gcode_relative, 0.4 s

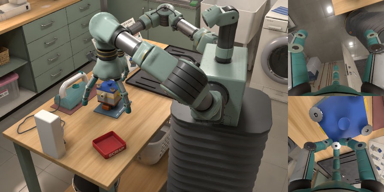R 541 -225 163, 1 0 -100, 37 -93 0, 20, tips 0 -18 147, 16 8 146, -14 10 146. L 347 356 477, 0 0 -100, 0 -100 0, 142, tips 0 82 147, 71 -41 147, -71 -41 147. Base. Camera 12 1121 1060, 23 -79 -57, -96 -28 0

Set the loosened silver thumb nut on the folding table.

T1 G91 G1 X0.1 Y-0.3 Z0.0 A0.0 B0.1 C40.1 S4.8
T1 M100 (index) -0.2 1.9 1.0
T2 G91 G1 X0.1 Y0.0 Z0.0
